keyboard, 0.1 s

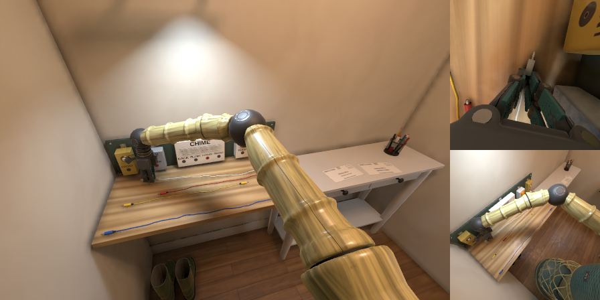R -380 618 655, -9 100 -1, -6 0 100, 11. Camera 638, 0 57 83, 100 0 0

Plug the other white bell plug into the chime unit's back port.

> d2 r9 s7 x11
